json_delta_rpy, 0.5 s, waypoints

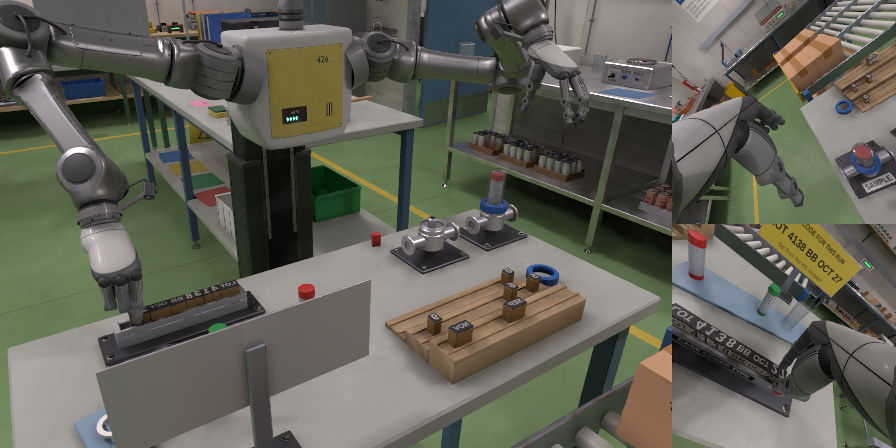R 509 -567 58, 0 0 -100, 100 -9 0, 5, tips 16 35 134, 18 64 135, 7 48 68, -11 47 60. L 598 310 273, 0 0 -100, -100 0 0, 104, tips 9 10 133, 25 -112 135, 7 -113 135, -11 -113 131. Base. Camera 1262 -679 548, -75 50 -44, 56 83 -1

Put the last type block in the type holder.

{"right": {"position": {"x": 0.1, "y": 0.6, "z": -0.2}, "grip": 0.06, "thumb": {"thumb_x": 0.0, "thumb_y": -1.1, "thumb_z": 0.3}, "index": {"index_x": -1.0, "index_y": 1.7, "index_z": -0.2}, "middle": {"middle_x": 0.0, "middle_y": 0.0, "middle_z": -0.1}, "ring": {"ring_x": 0.0, "ring_y": 0.1, "ring_z": 0.0}}, "left": {"position": {"x": 0.0, "y": 0.2, "z": -0.1}, "rotation": {"roll": -0.1, "pitch": 0.0, "yaw": 0.0}}, "base": {"forward": 0.0, "left": 0.1, "turn_left": 0.0}}
